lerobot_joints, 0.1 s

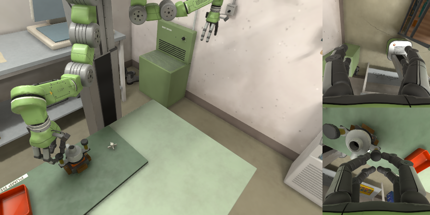R joints 65 10 20 84 115 153 121, 264 -593 123, -1 0 -100, 33 -94 -1, 21, tips 19 -18 147, 18 18 147, -18 9 144, -18 -9 144. L joints 39 -7 93 32 108 162 158, 418 474 288, 0 0 -100, 0 -100 0, 126, tips 18 74 147, 18 -74 147, -18 -74 147, -18 74 147. Torso joints 808. Base. Camera 775 -781 745, -35 67 -65, 85 52 8
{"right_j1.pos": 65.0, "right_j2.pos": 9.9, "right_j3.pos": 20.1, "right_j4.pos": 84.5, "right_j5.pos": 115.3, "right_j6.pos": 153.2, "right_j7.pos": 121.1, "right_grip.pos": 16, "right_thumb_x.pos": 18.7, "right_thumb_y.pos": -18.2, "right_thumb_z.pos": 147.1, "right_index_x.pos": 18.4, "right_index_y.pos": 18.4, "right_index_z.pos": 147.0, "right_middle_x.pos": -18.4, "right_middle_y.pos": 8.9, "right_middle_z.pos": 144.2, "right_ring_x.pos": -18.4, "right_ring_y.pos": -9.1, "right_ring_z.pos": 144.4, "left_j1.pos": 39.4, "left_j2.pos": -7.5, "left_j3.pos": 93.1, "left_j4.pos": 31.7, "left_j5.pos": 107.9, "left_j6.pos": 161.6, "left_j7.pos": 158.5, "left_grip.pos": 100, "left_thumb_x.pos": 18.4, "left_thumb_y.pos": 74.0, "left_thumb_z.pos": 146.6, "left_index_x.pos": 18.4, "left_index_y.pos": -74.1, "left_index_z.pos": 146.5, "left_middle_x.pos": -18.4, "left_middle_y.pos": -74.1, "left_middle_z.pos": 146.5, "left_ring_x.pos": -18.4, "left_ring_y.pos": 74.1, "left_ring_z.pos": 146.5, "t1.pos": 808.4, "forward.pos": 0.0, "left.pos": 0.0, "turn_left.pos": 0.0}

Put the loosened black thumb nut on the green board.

{"right_j1.pos": 64.9, "right_j2.pos": 9.8, "right_j3.pos": 23.5, "right_j4.pos": 79.9, "right_j5.pos": 118.6, "right_j6.pos": 149.3, "right_j7.pos": 94.7, "right_grip.pos": 4, "right_thumb_x.pos": 18.7, "right_thumb_y.pos": -2.0, "right_thumb_z.pos": 140.1, "right_index_x.pos": 18.4, "right_index_y.pos": -1.8, "right_index_z.pos": 138.2, "right_middle_x.pos": -18.4, "right_middle_y.pos": -2.5, "right_middle_z.pos": 138.2, "right_ring_x.pos": -18.4, "right_ring_y.pos": 2.7, "right_ring_z.pos": 138.5, "left_j1.pos": 39.4, "left_j2.pos": -7.5, "left_j3.pos": 93.2, "left_j4.pos": 31.7, "left_j5.pos": 107.9, "left_j6.pos": 161.7, "left_j7.pos": 158.5, "left_grip.pos": 100, "left_thumb_x.pos": 18.4, "left_thumb_y.pos": 74.0, "left_thumb_z.pos": 146.6, "left_index_x.pos": 18.4, "left_index_y.pos": -74.1, "left_index_z.pos": 146.5, "left_middle_x.pos": -18.4, "left_middle_y.pos": -74.1, "left_middle_z.pos": 146.5, "left_ring_x.pos": -18.4, "left_ring_y.pos": 74.1, "left_ring_z.pos": 146.5, "t1.pos": 808.4, "forward.pos": 0.0, "left.pos": -0.1, "turn_left.pos": 0.0}
